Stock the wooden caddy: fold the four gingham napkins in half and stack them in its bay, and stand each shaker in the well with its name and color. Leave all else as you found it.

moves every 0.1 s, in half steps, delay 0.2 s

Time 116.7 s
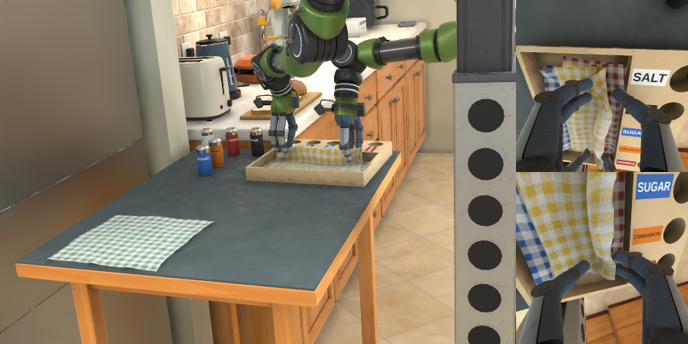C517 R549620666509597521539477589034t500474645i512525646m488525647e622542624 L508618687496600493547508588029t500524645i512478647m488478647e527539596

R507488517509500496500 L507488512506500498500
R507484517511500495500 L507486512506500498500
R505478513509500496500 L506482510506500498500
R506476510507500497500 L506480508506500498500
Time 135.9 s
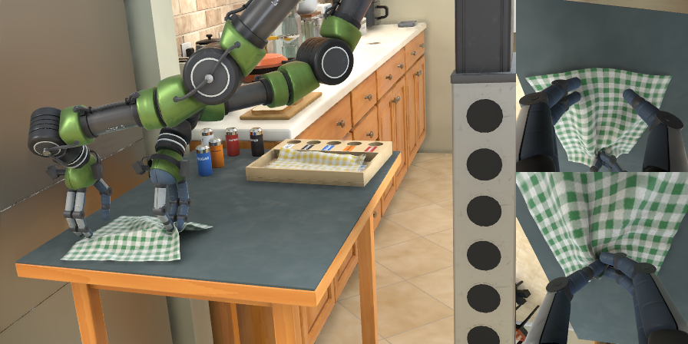C517 R445623569495599488539513591000t500495643i512506645m488507645e533556628 L403625583503600505538494592060t500539645i512462647m488462647e478547554

L508518503492498506500
L506512504
L506508504496498502500
hold
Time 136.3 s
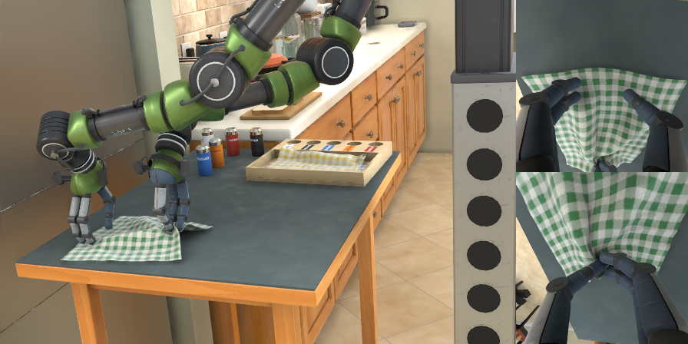C517 R445623570495599488539513591000t500495643i512506645m488507645e533556628 L404628583500600500537500593060t500539645i512462647m488462647e480548555

L503500503498500501500
hold
hold
hold
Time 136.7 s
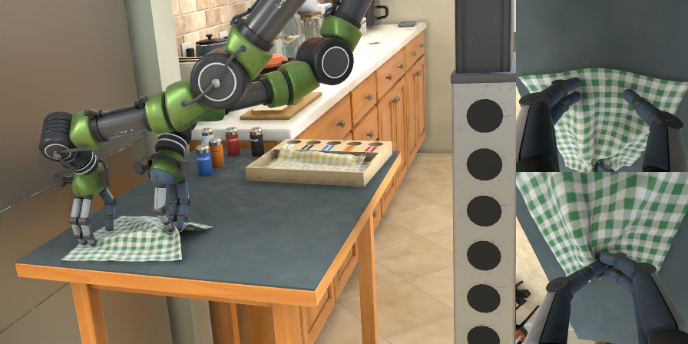C517 R445623569495599488539513591000t500495643i512506645m488507645e533556628 L404629584500600499536501593060t500539645i512462647m488462647e480549556

Lt500492500i500508500m500508500
Lt500488500i500512500m500512500
L504500498i500512500m500512500
L504500498t500493499i500505499m500506499
Lt500479494i500516496m500516496
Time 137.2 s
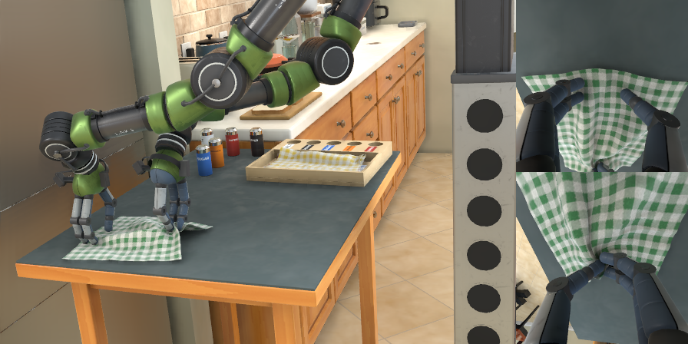C517 R445623570495599488539513591000t500495643i512506645m488507645e533556628 L404629584499600499537501593047t500533645i512469647m488468647e480549556

Lt500468487i500524491m500525491
Lt500473489i500522493m500522493
R503498501 Lt500487495i500513496m500513496
Lt500501504i500502502m500503502
